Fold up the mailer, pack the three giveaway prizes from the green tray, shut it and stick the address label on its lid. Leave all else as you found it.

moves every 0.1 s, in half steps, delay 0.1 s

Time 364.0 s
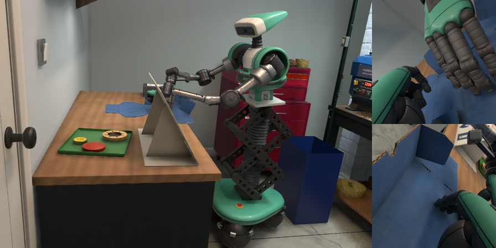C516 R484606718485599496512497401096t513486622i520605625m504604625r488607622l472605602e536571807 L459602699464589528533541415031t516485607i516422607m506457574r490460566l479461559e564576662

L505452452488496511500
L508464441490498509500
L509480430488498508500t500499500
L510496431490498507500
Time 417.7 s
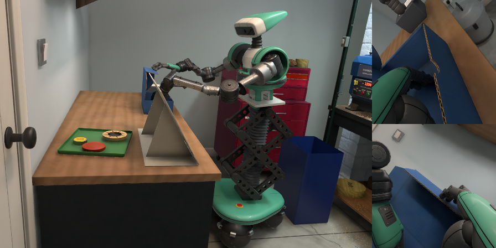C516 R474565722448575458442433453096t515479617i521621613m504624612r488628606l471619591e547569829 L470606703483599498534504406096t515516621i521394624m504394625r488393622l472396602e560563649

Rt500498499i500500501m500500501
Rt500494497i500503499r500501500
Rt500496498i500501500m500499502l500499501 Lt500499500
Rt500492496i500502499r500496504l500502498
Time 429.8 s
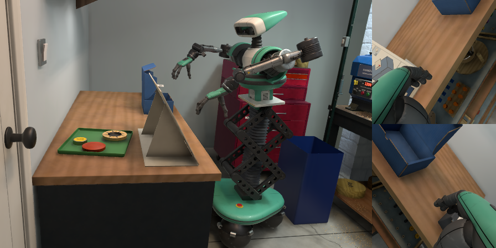C516 R501570785496600505415500447096t515488623i521605625m504606626r487607622l472603603e578526861 L538586618498600493597500477096t515518620i521388621m504388622r488387618l472390598e639504616

hold
B500501500
B500504500
B501509500
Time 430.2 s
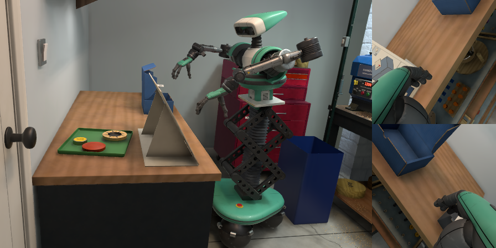C516 R501570785497600506415500447096t515488623i521605625m504606626r487607622l472603603e578526860 L538586618498600493597500477096t515518620i521388621m504388622r488387618l472390598e639504615

B501515500
B502521500
B502526500
B503530500
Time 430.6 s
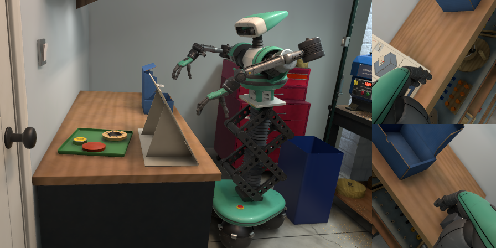C516 R502570777497600505415500447096t515488623i521605625m504606626r487607622l472603603e578526852 L539586610498600493597500477096t515518620i521388621m504388622r488387618l472390598e640504607

B503534500
B503538500
B503543500
B504547500
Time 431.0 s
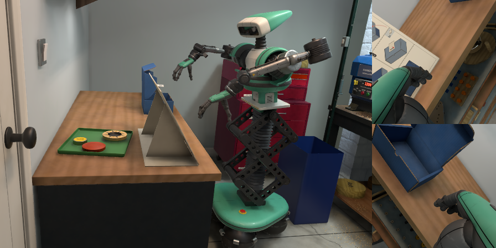C516 R503570764497600505415500447096t515488623i521605625m504606626r487607622l472603603e580526837 L541586597498600493597500477096t515518620i521388621m504388622r488387618l472390598e642504592

B504551500
B505554500
B505558500
B505560500
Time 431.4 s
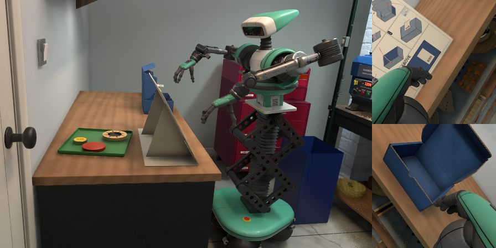C516 R506570739497600506415500447096t515488623i521605625m504606626r487607622l472603603e583526814 L544586572498600493597500477096t515518620i521388621m504388622r488387618l472390598e644504569

B505563500
B505565500
B506567501
B506567501
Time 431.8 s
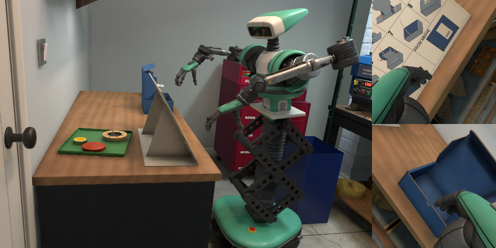C516 R509570716497600506415500447096t515488623i521605625m504606626r487607622l472603603e586526788 L547586549498600493597500477096t515518620i521388621m504388622r488387618l472390598e648504543

B506568500
B505569500
B505570500
B506569500
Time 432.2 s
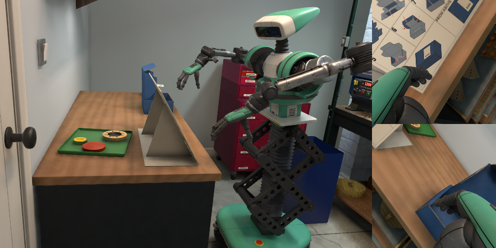C516 R513570684497600506415500447096t515488623i521605625m504606626r487607622l472603603e590526759 L551586517498600493597500478096t515518620i521388621m504388622r488387618l472390598e651504514

B506568500
B506567500
B505566500
B505564500
